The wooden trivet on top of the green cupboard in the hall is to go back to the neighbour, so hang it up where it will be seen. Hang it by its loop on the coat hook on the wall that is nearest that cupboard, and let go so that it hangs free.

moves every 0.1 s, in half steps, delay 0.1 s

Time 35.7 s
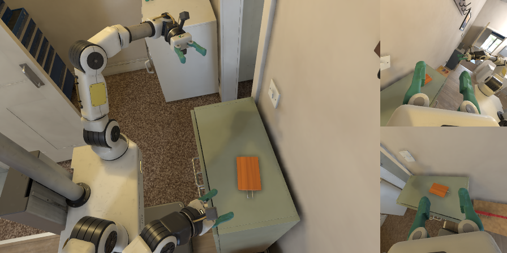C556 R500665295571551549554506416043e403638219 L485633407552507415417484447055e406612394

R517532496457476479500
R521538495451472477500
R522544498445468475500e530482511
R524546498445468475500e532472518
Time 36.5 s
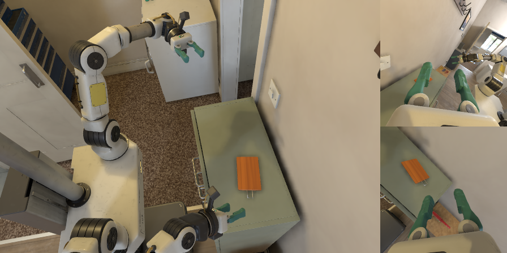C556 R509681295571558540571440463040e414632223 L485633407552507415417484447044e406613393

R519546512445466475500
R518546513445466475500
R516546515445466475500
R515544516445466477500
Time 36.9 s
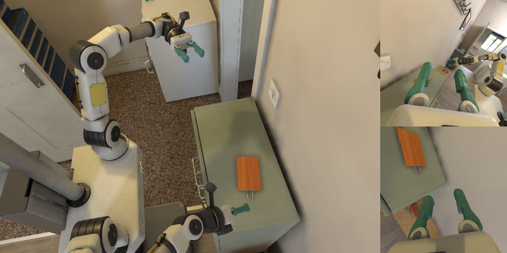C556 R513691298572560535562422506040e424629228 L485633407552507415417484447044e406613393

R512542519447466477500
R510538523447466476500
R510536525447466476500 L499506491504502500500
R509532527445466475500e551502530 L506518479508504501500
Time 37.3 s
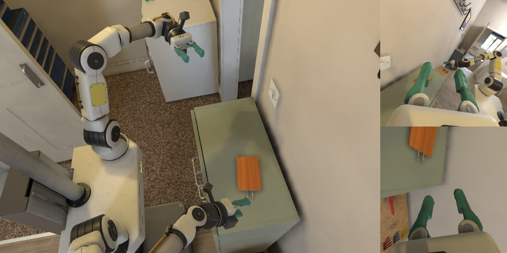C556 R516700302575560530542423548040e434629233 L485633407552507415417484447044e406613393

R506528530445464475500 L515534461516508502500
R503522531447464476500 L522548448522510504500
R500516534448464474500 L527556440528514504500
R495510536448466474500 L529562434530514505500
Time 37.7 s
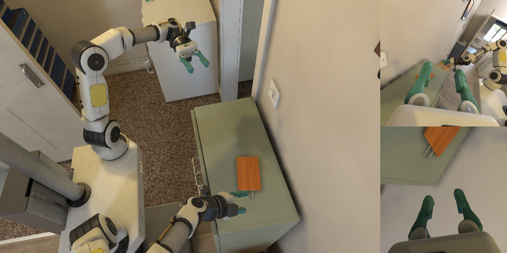C556 R518705308578557527514442581040e443629240 L489641399547518414414488450044e407612392

R491506540449466472500 L529562434531514503500
R489504539449466472500 L528562433531514503500
R486504542449464472500e525494548 L528564433533514504500
R485502544449464472500 L529564434532514506500
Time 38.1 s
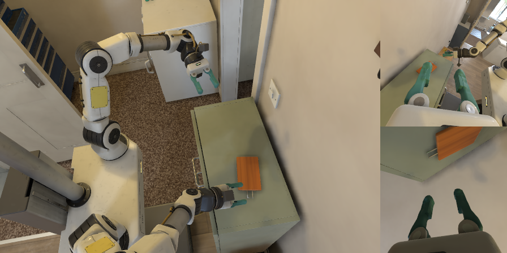C556 R517707316582551527484475595040e449626250 L496654386538537415409495458044e411612390

R480504546451466471500 L529562434532514506500
R475504548453466467500 L529562434530514505500
R470506551453466467500 L529562434531512503500
R466506551453464465500 L529564434533512504500
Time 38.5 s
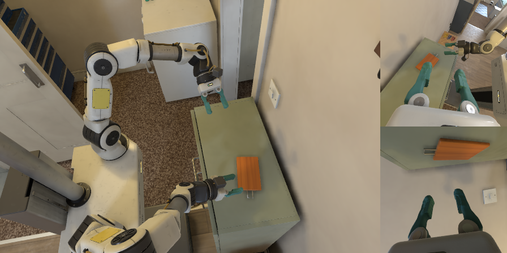C556 R513708326585542532460514590040e453626260 L502667373527555421406500467044e416613388

R461506552454464463500 L529562434533512504500
R455508551454466463500e523516547 L529562434533514504500
R450506552455466461500 L531562435531514503500
R447506550457466460500 L531562437531512503500e552520471
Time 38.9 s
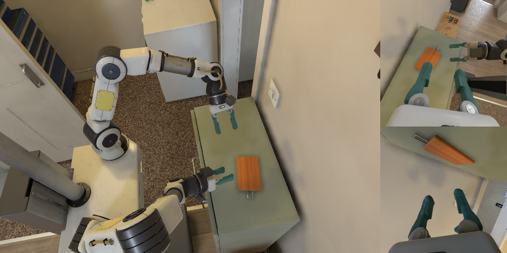C556 R505710336586532540448552568040e457627271 L508680360518572433403503477044e424615386

R440510552459466456500 L531562437531512503500e556520453
R433516552461466455500 L531562435533512504500e558522437
R428512548464466454500 L531562435533512504500e557528430
R423500545465466452500 L531562435533514504500e556534421
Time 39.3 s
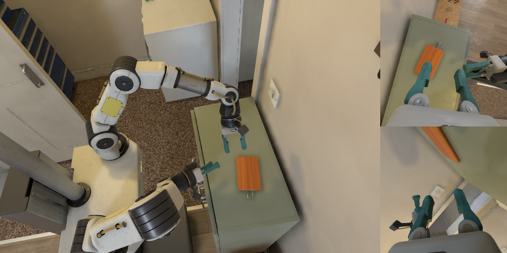C556 R494712347582520553456582537040e461632282 L515693347510585448401504487044e435620378

R420504542468468454500 L531560437531514503500e551542417
R419524538474470456500 L531560437531514503500e549550410
R429556529480474462500 L530562439532512501500e544560408
R440582522484478468500 L531566437532512501500e540572406
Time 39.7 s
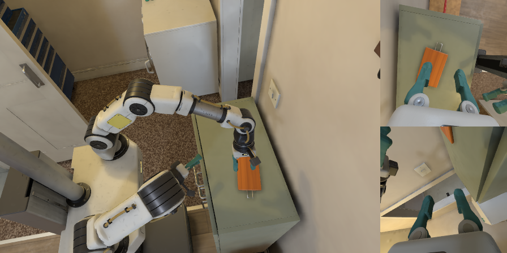C556 R478715355574508567479597511040e463638295 L522706335502594465400502498044e446628363

R449590515488484474500 L526572443527510502500e533580412
R458580510491488479500 L520580454521508502500e528582425
R467562507493490485500 L510578469513504501500e520572443
R476546508494492489500 L501574481e513558460
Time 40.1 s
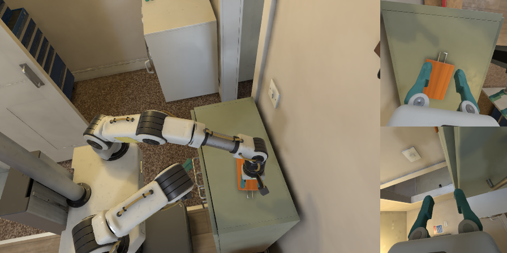C556 R469732357567501574496600502040e466658309 L527721325498598482400500506044e453642346

R485526505496496494500 L498556493501500498500
L497540497
R496500500 L498522499
hold
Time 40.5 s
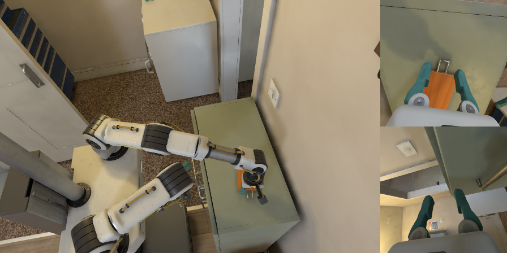C556 R467737358565500576500600500040e465665313 L527732323499598483400500506044e455651341

L498500499
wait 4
L496496500
R497496501
hold
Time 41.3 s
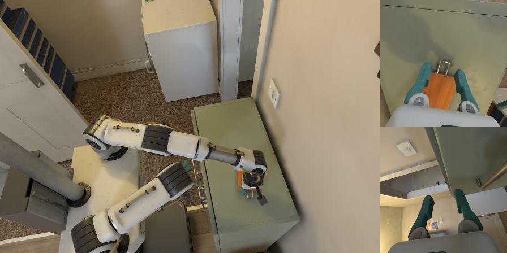C556 R467737358565500576500600500040e465665313 L527732323499598483400500506044e455651341

hold
hold
L496510500
L496522500
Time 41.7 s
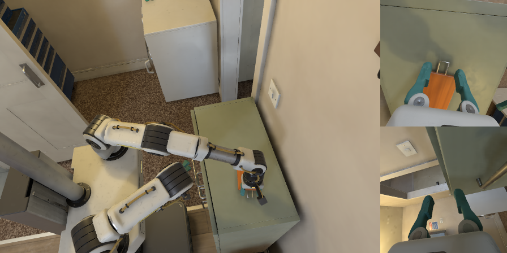C556 R467737358565500576500600500040e465665313 L527732323499598483400500506044e455651341

L496526499
L498522499
L498514499
L497508501
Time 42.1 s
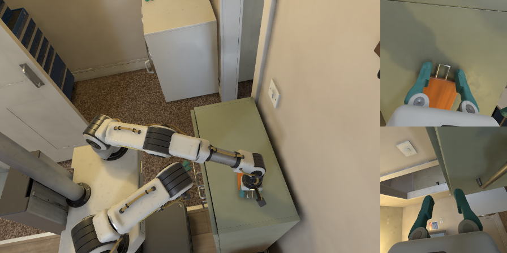C556 R467737358565500576500600500040e465665313 L527737323499598483400500506044e455654340

R498500499 L497508501
hold
L497508501500500500490
L497508501500500500490
L498508499500500500490
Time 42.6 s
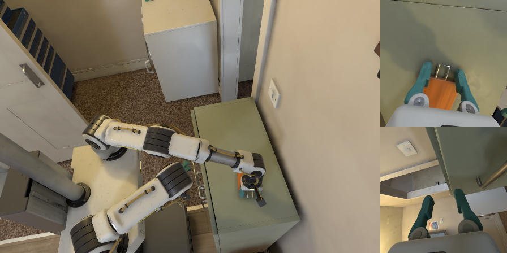C556 R466737358565500576500600500040e465665313 L527737323499598483400500506044e456654340

L498508499500500500490
L498508499500500500490
L498508499500500500490
L498508499500500500490
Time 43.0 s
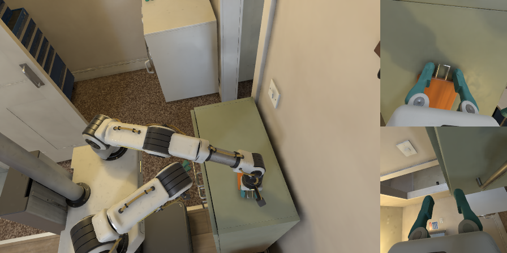C556 R466737358565500576500600500040e465665313 L527737323499598482400500506036e456654340

hold
L500508500500500500490
L502508501500500500490
L502508501500500500497
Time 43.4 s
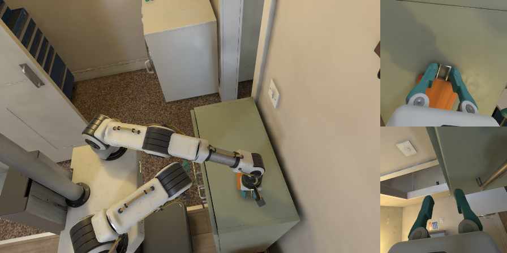C556 R466737358565500576500600500040e465665313 L526737323499598482400500506023e456654340

hold
hold
hold
hold
hold
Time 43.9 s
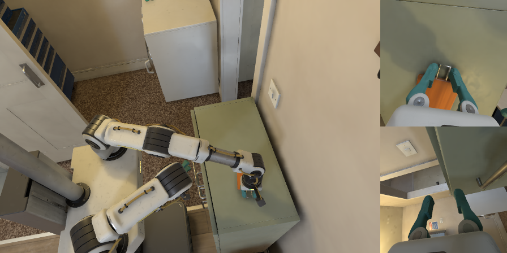C556 R466737358565500576500600500040e465665313 L526737323499598482400500506023e456654340

hold
L502506501500498500500
L501506503500494500500
L502506507500486500500
L501506509500480500500
L499506515502474501500
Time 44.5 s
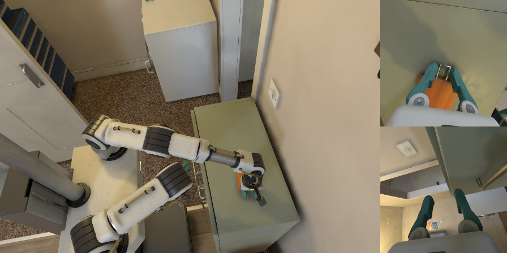C556 R466737358565500576500600500040e465665313 L527737323500598482400500502023e456654340

L499506519502468501500e498490506
L498506523500464500500
L499508525500462500500
L498508529502462501500
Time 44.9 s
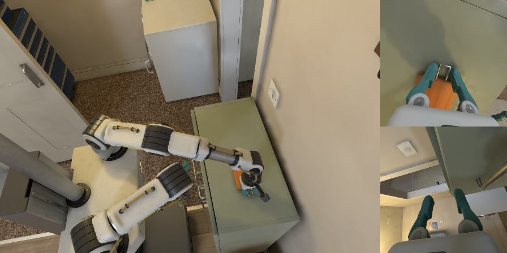C556 R466737358565500576500600500040e465665313 L527737325503598482402500481023e455652341

L498508529502460501500
L496508533500460500500
L497508535500460500500
L497508537500462500500
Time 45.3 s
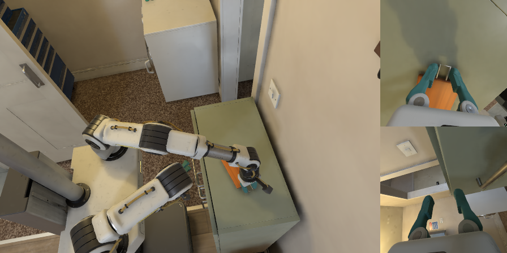C556 R466737358565500576500600500040e465665313 L527737330508598484410500456023e454649341

L496510539502462501500
L493508540502460501500
L491506541502460501500
L491506541502460501500
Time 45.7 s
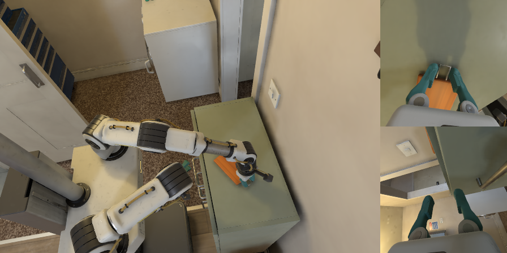C556 R466737358565500576500600500040e465665313 L527737337512598487425500434023e453647341

L490506543502462501500
L488506543502462501500
L485506546502460501500
L483506545502460501500
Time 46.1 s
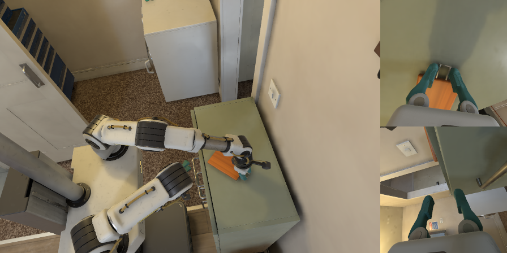C556 R466737358565500576500600500040e465665313 L526737345515598490445500417023e452644341

L481506549500460500500
L480508548500462500500
L479508550502462501500
L477508549501460503500
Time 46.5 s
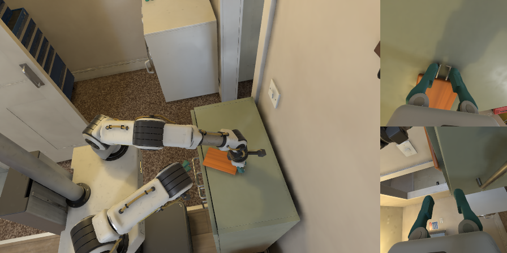C556 R466737358565500576500600500040e465665313 L523737353517598494469500405023e450642341

L474506550501460503500
L473506549500460500500
L470506551500462500500
L466506549500460500500
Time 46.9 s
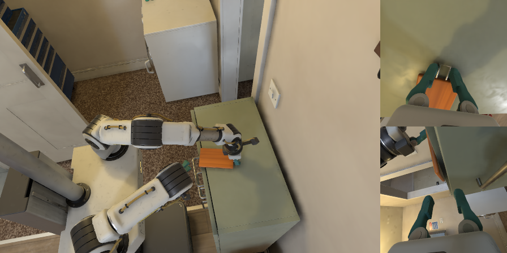C556 R466737358565500576500600500040e465665313 L519737362518598499495500400023e449640341

L464508550501460503500
L464508550502460501500
L464508550501462503500
L464506544499466502500
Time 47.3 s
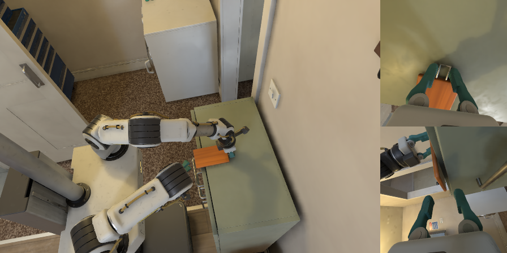C556 R466737358565500576500600500040e465665313 L513737372517598504521500402023e448638341

L466506538499470502500
L472506530500476500500
L478506524502482501500
L485506516502488501500
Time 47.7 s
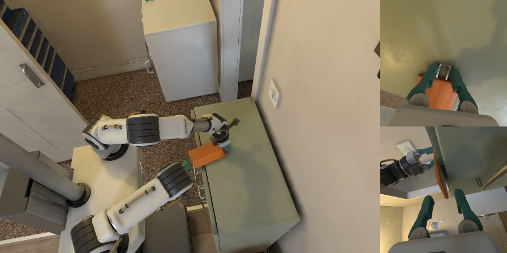C556 R466737358565500576500600500040e465665313 L507737379516598507541499409023e447637341

hold
L494506504499498502500
L495506502
hold
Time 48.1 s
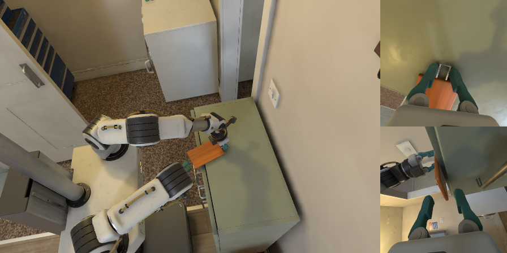C556 R467737358565500576500600500040e465665313 L506737381516598508545500411023e447637341

L497498501500500500500
hold
hold
hold
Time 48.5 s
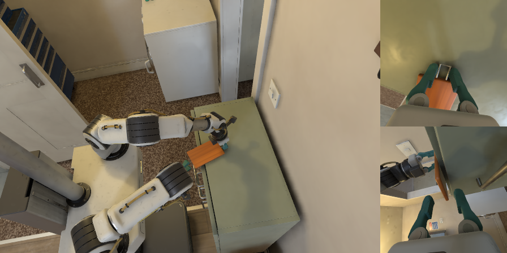C556 R467737358565500576500600500040e465665313 L506737381515599508546500411023e447637341

hold
R505498504 L498500499500500500521
R514498514 L498496499
R521498523 L496480499
R526500527 L495460502
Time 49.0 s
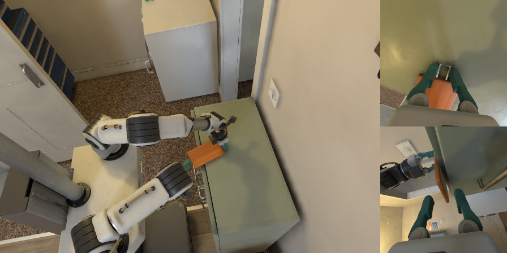C556 R468737360565500576500600500040e465664313 L506737381515599508546500411023e447637341

R524500526 L489436511503500497500
R520498525 L483422523504500495529
R514498518 L468426550508500490500
R510498514500500500460 L454438575510500485500
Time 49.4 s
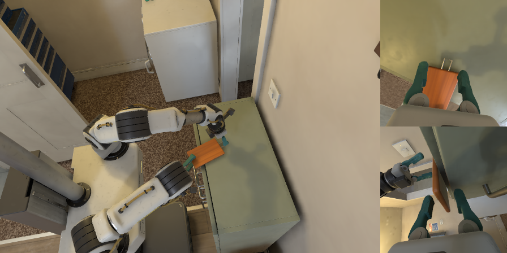C556 R473737366565500576500600500040e465663313 L503724384518598510545500411069e442630341

L447446589512498481500
L445448595514498480500
L445450595514500480500
L445454588513500482500
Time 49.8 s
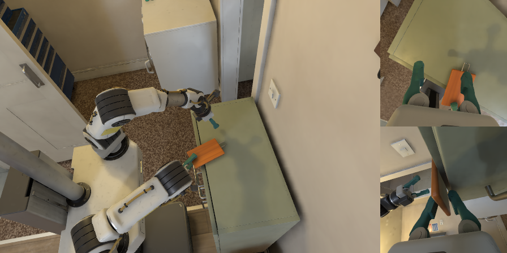C556 R475737367565500576500600500009e464663313 L493713402531594518546502411072e432619348

L451458578513498483500
L461464564511498487500
L471472547508500490500
L480482531505500493500
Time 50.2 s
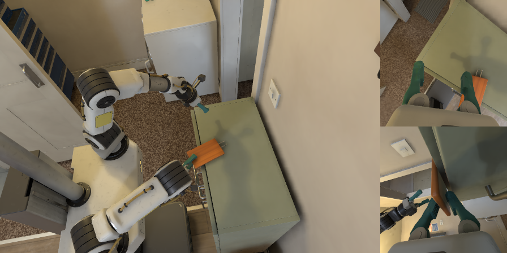C556 R474737367565500576500600500009e464663313 L485706417540588525547503412072e422611358

L487490517
hold
hold
hold
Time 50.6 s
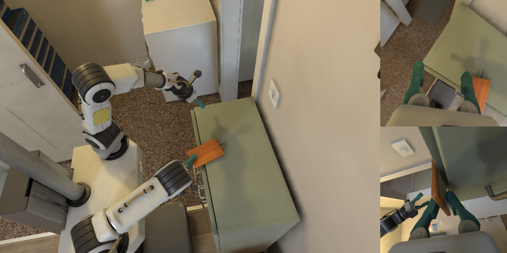C556 R474737367565500576500600500009e464663313 L483704420542587526547503412072e419610362

hold
hold
R500500496 L500498496
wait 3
R497480497501500498500
R500460496
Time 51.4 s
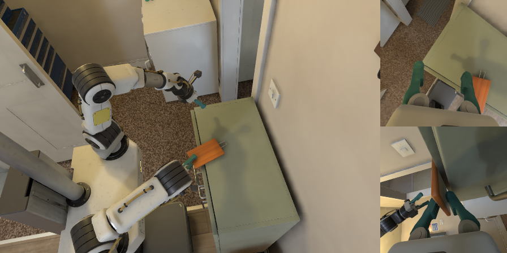C556 R475737367565500576500600500009e464663313 L483704420542587526547503412072e419610361

R504434495501502496500 L498496495
R513416494502504494500
R532404489503504493500e489418462
R554402482504504491500e487416450
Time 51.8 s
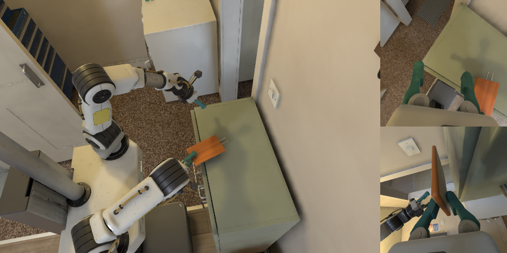C556 R476726366566499576502600500009e463652311 L483704419542587526547503412072e419610361

R566402478504504489500
R568400474504504489500 L499498497
R560396472504504489500
R550394465505504487500
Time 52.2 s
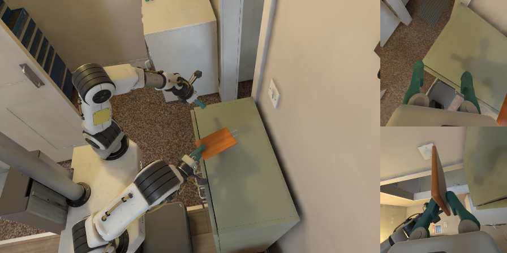C556 R488707363567493574508600502009e459635301 L483704419542587526547503412072e419610361

R538392461505506487500
R532388456505506487500
R520388452505506487500
R515386448506506485500
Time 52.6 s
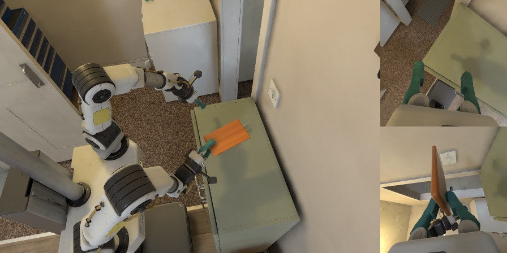C556 R497686356569486571515599504009e447620291 L483704419542587526547503412072e419610361

R511388449506506485500
R510388450506506485500
R510390450506506485500
R513388449506508485500
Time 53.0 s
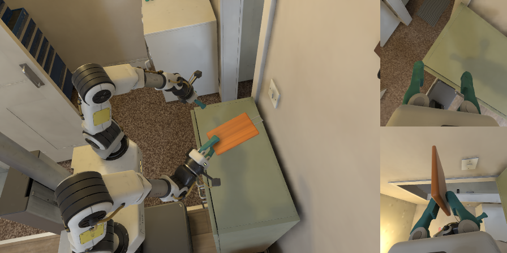C556 R500664346570478568525597506009e429609284 L483704419542587526547503412072e419610361

R511388449506508485500
R511388449506506485500
R509386448506506485500
R509388448505506487500
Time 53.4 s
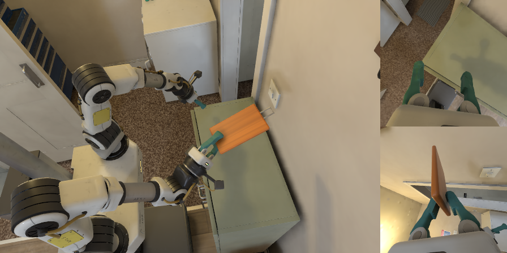C556 R502641336570469564534594508009e411606280 L483704419542587526547503412072e419610361

R509388448505506487500
R511390449506506485500
R511388449504506484500
R508390450504506484500
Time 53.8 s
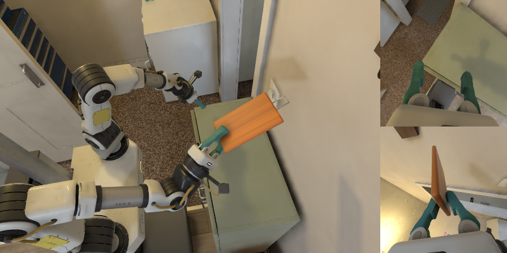C556 R505619326570461560543590509009e400606279 L483704419542587526547503412072e419610361

R509390448505506487500
R509388448506508485500
R511386449506508485500
R513388454506506485500
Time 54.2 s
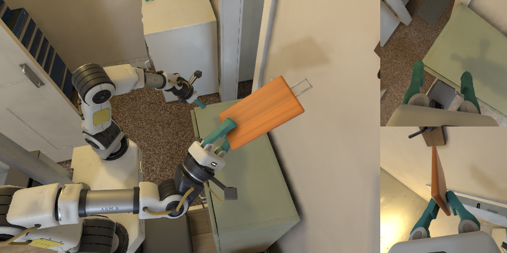C556 R508598316568453556551585509009e396606278 L483704419542587526547503412072e419610361

R524388464505506487500
R535392477505506487500
R540404490504506489500
R539422498504504491500
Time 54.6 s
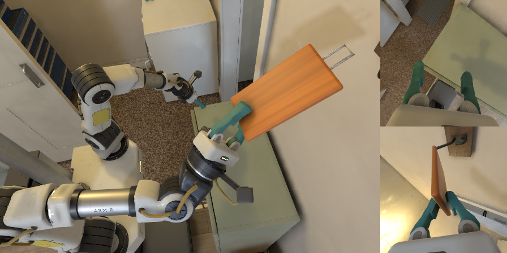C556 R513576309566446552559580510009e400606278 L483704419542587526547503412072e419610361

R531444503503504493500
R520460503
R507478503503502497500
hold
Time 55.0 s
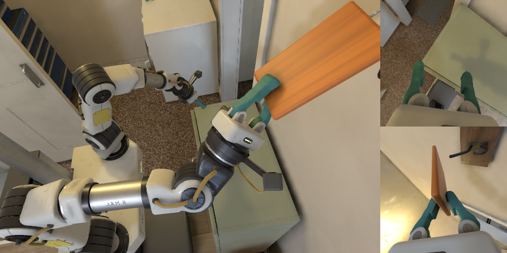C556 R520563309564441550563577509009e409605278 L483704419542587526547504412072e419610361

hold
R496500499
hold
R500504500
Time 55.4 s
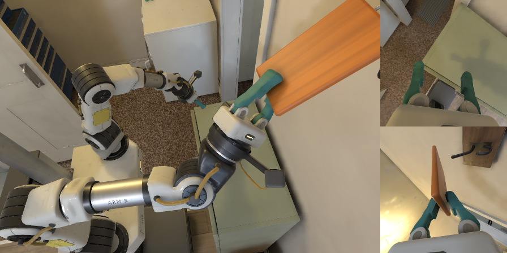C556 R520562309564441549564577510009e410605278 L483704419542587526547503412072e419610361

R506514502
R512524502
R514530503
R516532504499500497500
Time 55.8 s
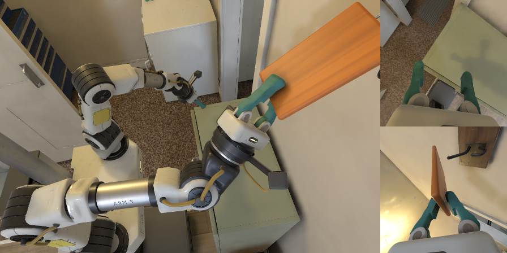C556 R522566309564441549564576510009e411605278 L483704419542587526547503412072e419610361

R518532503
R518530503500498496500
R520528503500498494500
R520528503501500492500
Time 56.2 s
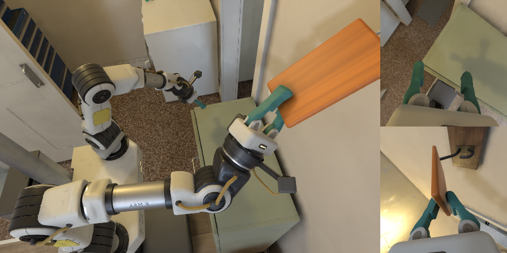C556 R527572310562439550565575510009e415606278 L483704419542587526547503412072e419610361

R521528502502500490500
R521528502502500488500
R521526502502500484500
R521526502503500482500
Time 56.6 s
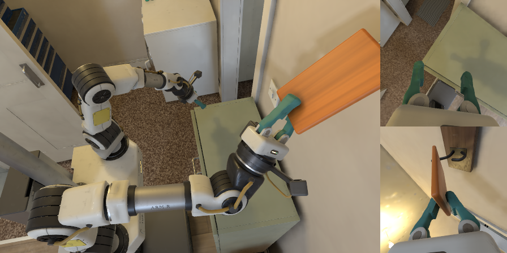C556 R531578311558435549571570511009e422607278 L483704419542587526547503412072e419610361

R521526502503500482500
R520524503503500482500
R520526503503500482500
R520524503503500482500
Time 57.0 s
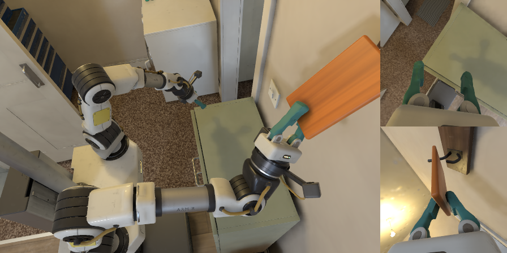C556 R536584312549427548579560512009e432610278 L483704419542587526547503412072e419610361

R519524501503500482500
R516522502504500484500
R513518501502500488500
R506510500501500492500
